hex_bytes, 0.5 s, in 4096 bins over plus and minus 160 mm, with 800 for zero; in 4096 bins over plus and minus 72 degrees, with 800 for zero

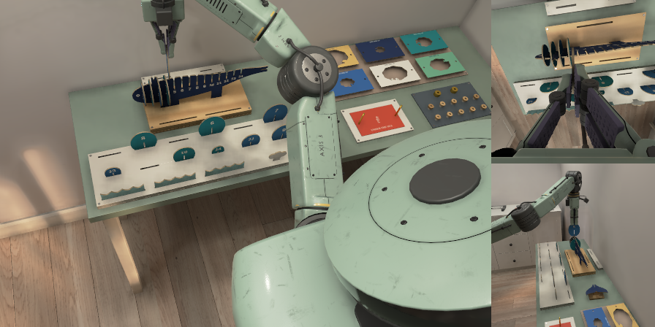R -111 741 761, 1 100 0, 98 -1 18, 2. Base. Camera 971, 8 85 52, 100 -9 0

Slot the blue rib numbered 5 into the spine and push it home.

8668878B6803803753FFF800800800
